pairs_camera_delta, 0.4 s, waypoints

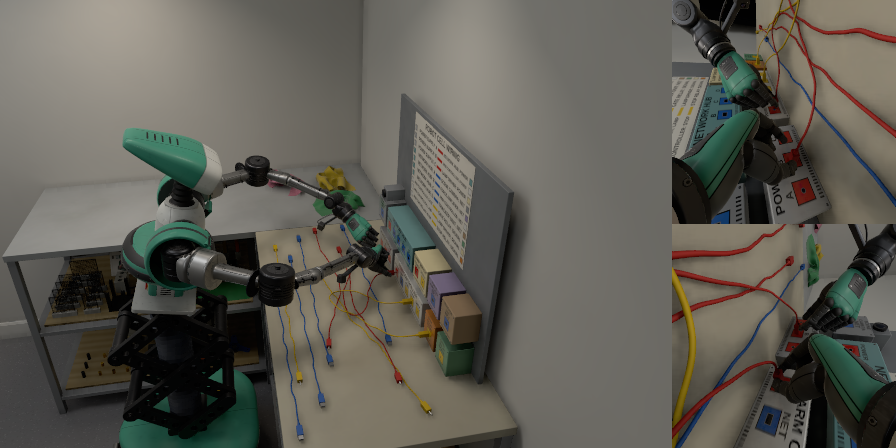R 174 161 1873, 70 53 47, -22 -47 85, 4, tips 16 33 125, 16 59 127, 7 45 64, -10 42 57, -21 41 52. L 139 83 1988, 70 55 45, -19 -47 86, 17, tips 15 -24 124, 15 -70 126, 6 -43 72, -10 -40 65, -22 -40 58. Base. Camera 1091, -1 -88 -48

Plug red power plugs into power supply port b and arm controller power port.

R: position x=+7 y=+1 z=-1 rotation rx=+0.0 ry=+1.0 rz=+0.7 grip=-4 thumb thumb_x=+2 thumb_y=+19 thumb_z=-6 index index_x=+2 index_y=-19 index_z=-7 middle middle_x=+0 middle_y=+0 middle_z=-1 ring ring_x=+0 ring_y=+1 ring_z=+0 little little_x=+0 little_y=+1 little_z=-1 | L: position x=-1 y=-1 z=+1 grip=+1 thumb thumb_x=-1 thumb_y=+0 thumb_z=+0 index index_x=-1 index_y=+0 index_z=+0 middle middle_x=+0 middle_y=-1 middle_z=+2 ring ring_x=+0 ring_y=+0 ring_z=+1 little little_x=+0 little_y=+0 little_z=+1 | base forward=+0 left=+0 turn_left=+0.0
